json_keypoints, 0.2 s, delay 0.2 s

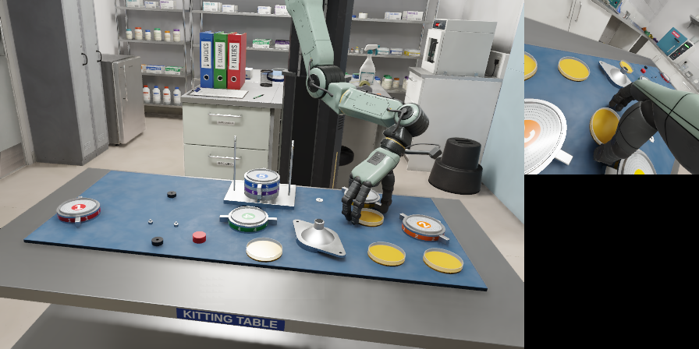R 387 468 32, 0 0 -100, 92 -40 0, 92, tips 19 1 149, 31 113 150, 8 113 150, -14 49 79. Base. Camera 1317 778 510, -75 -53 -38, -59 81 4
{"arm": {"points": [387.1, 467.8, 152.5, 335.1, 490.1, 32.6, 438.2, 445.2, 32.3], "thumb": [19.4, 1.2, 148.9], "index": [30.9, 112.7, 150.3], "middle": [8.5, 112.9, 150.0], "ring": [-13.5, 48.9, 79.2]}, "base": [0.0, 0.0, 0.000]}

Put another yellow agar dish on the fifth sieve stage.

{"arm": {"points": [387.0, 467.6, 150.6, 338.0, 488.8, 30.8, 435.3, 446.5, 30.5], "thumb": [19.3, 3.8, 149.4], "index": [30.9, 109.8, 150.4], "middle": [7.7, 105.8, 150.0], "ring": [-13.5, 47.9, 79.3]}, "base": [-0.1, 0.0, -0.001]}
